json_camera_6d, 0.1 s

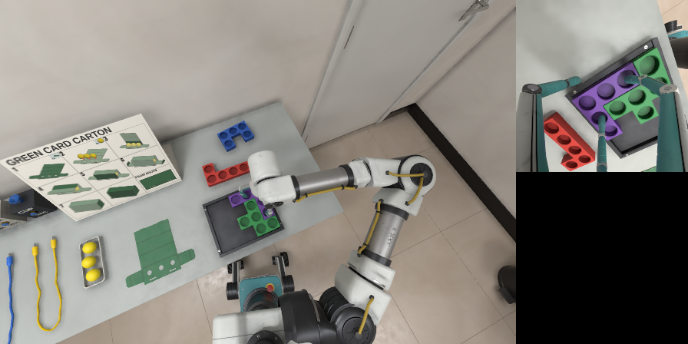R 13 103 805, -1 39 92, -63 71 -31, 101, tips 0 -54 199, 49 28 199, -53 30 199. Base. Camera 1639, 0 -36 -93
{"arm": {"position": [0.013, 0.103, 0.805], "rotation": [0.776, 0.585, -0.237, -0.631, 0.712, -0.309], "gripper": 0.101, "thumb": [0.000, -0.054, 0.199], "index": [0.049, 0.028, 0.199], "middle": [-0.053, 0.030, 0.199]}, "base": [0.000, 0.000, 0.000]}

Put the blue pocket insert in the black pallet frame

{"arm": {"position": [0.013, 0.102, 0.803], "rotation": [0.776, 0.585, -0.236, -0.631, 0.712, -0.309], "gripper": 0.099, "thumb": [0.000, -0.056, 0.199], "index": [0.049, 0.028, 0.199], "middle": [-0.049, 0.028, 0.199]}, "base": [0.000, 0.000, 0.000]}
